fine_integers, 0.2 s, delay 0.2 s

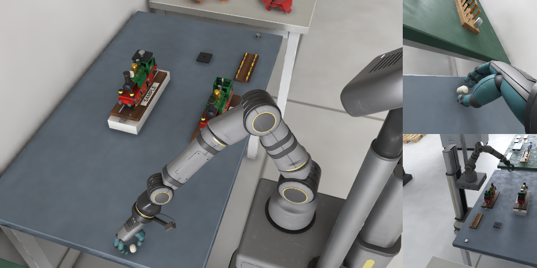R 453 257 23, 0 0 -100, 70 71 0, 28, tips 13 19 104, 20 61 105, 5 58 105. Base. Camera 92 698 1061, 22 -64 -74, -95 -32 -1
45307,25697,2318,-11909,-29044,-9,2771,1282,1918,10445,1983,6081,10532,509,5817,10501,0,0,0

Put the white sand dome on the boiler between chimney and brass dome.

45291,25763,1736,-11910,-29050,-15,2790,1263,1926,10476,2002,5917,10554,511,6000,10497,4,-3,-1
